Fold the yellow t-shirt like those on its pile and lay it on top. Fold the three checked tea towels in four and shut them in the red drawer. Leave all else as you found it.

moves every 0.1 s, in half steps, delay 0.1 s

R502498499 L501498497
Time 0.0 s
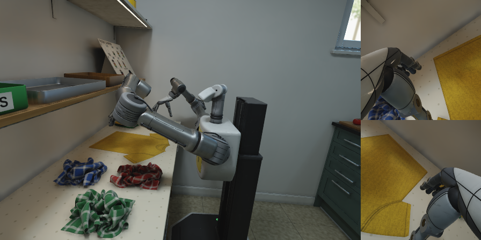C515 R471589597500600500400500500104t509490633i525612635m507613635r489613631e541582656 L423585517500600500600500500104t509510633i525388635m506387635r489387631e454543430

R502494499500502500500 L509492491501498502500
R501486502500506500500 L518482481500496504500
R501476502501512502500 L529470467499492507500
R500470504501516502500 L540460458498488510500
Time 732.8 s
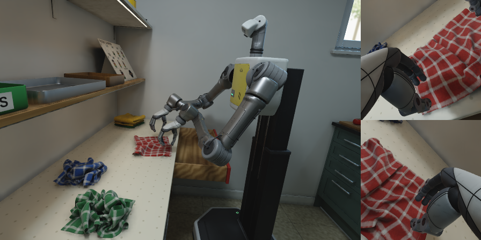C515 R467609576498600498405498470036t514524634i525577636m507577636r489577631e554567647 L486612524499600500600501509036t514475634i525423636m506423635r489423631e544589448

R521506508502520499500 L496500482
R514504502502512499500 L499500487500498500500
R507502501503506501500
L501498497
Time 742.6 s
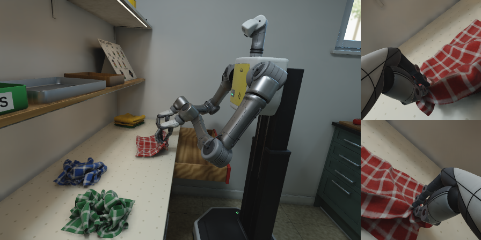C515 R471609581487599499401487492000t518546633i526557636m504554635r489552632e567576643 L480608521487599500599513503000t518452633i526443636m505443635r489420631e542587442

Rt504535481
Rt504535481 Lr500499500
Rt504535480
Rt504535480
Rt504535480
Rt504535481
Rt504535481 Lm501498499
Rt504535480 Lm501492500
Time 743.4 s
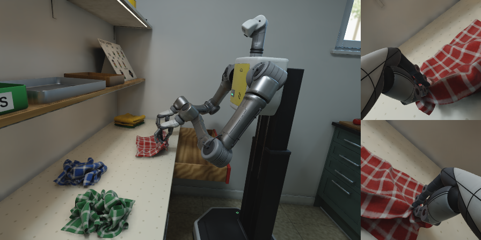C515 R471609581487599499401487492000t518546633i526557636m504554635r489552632e567576643 L480608521487599500599513503000t518452633i526443636m505443635r488414631e542587442

Rt504535480 Lm501492500
R502498499t504535480 Lm500492499
Rt504535481 Lm500491499
Rt504535481 Lm500490500
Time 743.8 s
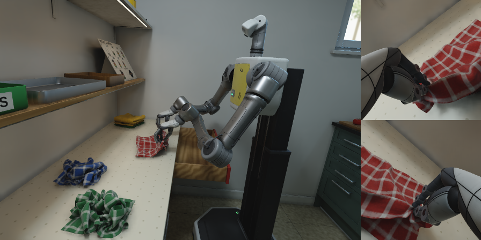C515 R471609581487599499401487492000t518546633i526557636m504554635r489552632e567576643 L480608520487599500599513503000t519449632i527441637m506434635r488414631e542587442

Rt504535480 Lm501490501
Rt504535480
Rt504535480
Rt504535481
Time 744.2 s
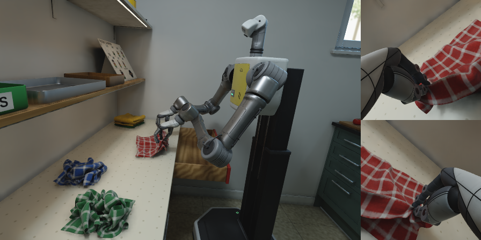C515 R471609581487599499401487492000t518546633i526557636m504554635r489552632e567576643 L480608521487599500599513503001t519449632i527441637m507422635r488414631e542587442

Rt504535481
Rt504535480
Rt504535480
Rt504534481 Lt502489495i497507498m500501500r500501500
R504500498t502524488i496485493m501496497r500505500 Lt498509503i498504499m500505500r500505500
R504502500t499500498i499504499m502511500r500511500
R506506504t497481500i500517500m502516500r500522501 Lm500505500r500505500
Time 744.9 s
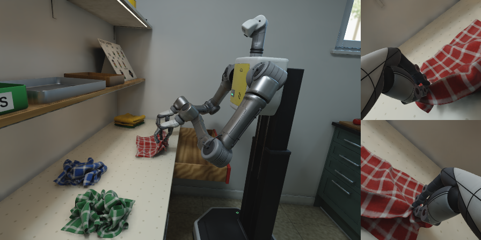C515 R471609581487599499401487492000t518546633i525558636m505555635r489554632e567576643 L480608521487599500599513503005t518453633i527440637m507424635r488417631e542587442

R505508506t496476501i499520499m501521500r500521500 Lm500505500r500505500
R507510506i500517500m500515501 Lm500505500r500505500
R507510506t499492501i500507500m500508501r500506499 Lm500505500r500505500
R507512506i500501500 Lm500505500r500505500
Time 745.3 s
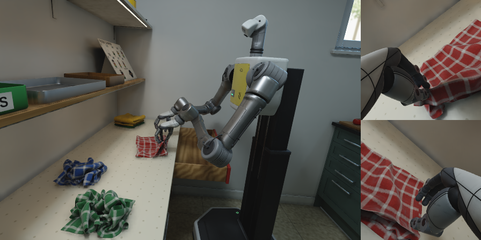C515 R472612582487599499401487492038t514524634i525578635m506577635r489577632e569576643 L480608521487599500599513503005t517458635i526444636m507431635r488423631e542587442

R507510506 Lm500505500r500505500
R507510506 Lm500505500r500505500
R507508506 Lm500505500r500505500
R505506502 Lm500505500r500505500
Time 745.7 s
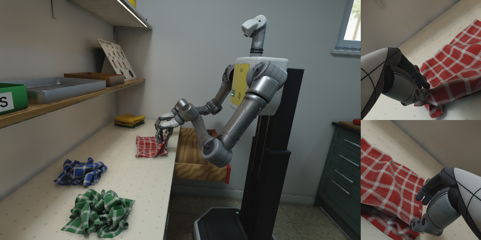C515 R473614584487599499401487492038t514523634i525578635m506578636r489578631e572576644 L480608521487599500599513503002t517459635i525444636m507437635r489429631e542587442

R503504501 Lm500505500r500505500
Lm500505500r500505500
Lm500506500r500505500
Lm500506500r500505500
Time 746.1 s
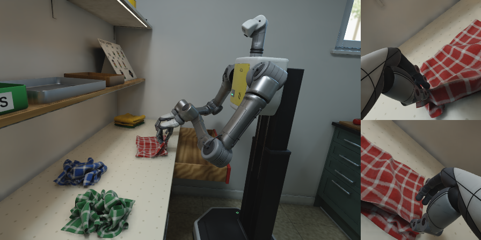C515 R473615584487599499401487492038t514523634i525578635m506578636r489578631e573577644 L480608521487599500599513503000t517459635i525444636m507443636r489436631e542587442

Lt500497499i499502499m500501499r500506500
Lt502483494i498509497m499504497r500508500
Lt504469486i496516493m499508494r500509500
R502492495500496500500 Lt506459478i494522489m499512493
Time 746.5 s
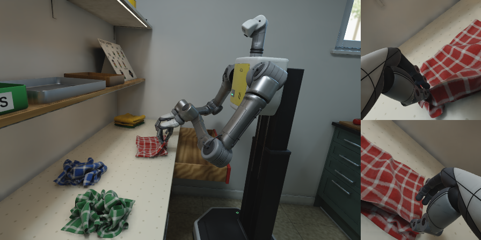C515 R473615584487599499401487492038t514523634i525578635m506578636r489578631e573577644 L480608521487599500599513503000t517458635i525446635m507444636r489444632e542587442

R499484489499490498500 Lt505460479
R494472483501484497500e466472522 Lt505461479
R489462476501478497500 Lt505461479
R485456472502472495500 Lt505461479
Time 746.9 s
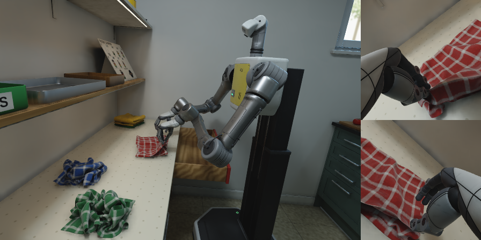C515 R472611582488599499402488483038t514523634i525578635m506578636r489578631e569573646 L480608521487599499599513503000t517457634i526447635m509443635r489449632e542587442

R482458466501468493500 Lt505461479
R481466463501466493500 Lt505461479
R479478459500466496500 Lt505461479
R475488459502466499500 Lt505461479
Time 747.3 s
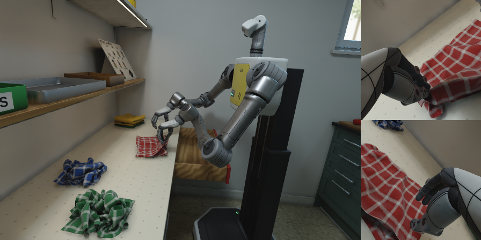C515 R468604575493600498409493460038t514524634i525578635m506578636r489578631e557564650 L480608521487599499599513503000t517456634i526447635m509443636r489449632e542587442

R472494458502466499500 Lt505461479
R468496458502466499500 Lt505461479
R465498457503464501500 Lt505461479
R462498456503464501500 Lt505461479
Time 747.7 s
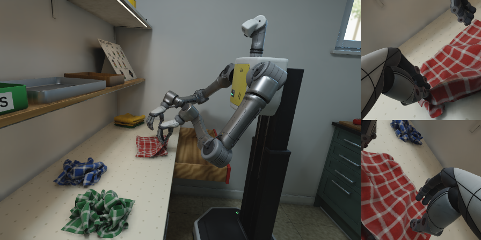C515 R462604566494600498422494438038t514524634i525578635m506578636r489578631e544558649 L480608521487599499599513503000t517456634i526447635m509443636r489449632e542587442

R461498454503466501500 Lt505461479
R462496451503466501500 Lt505461479
R464496450503466501500 Lt505461479
R468496449501466502500 Lt505461479
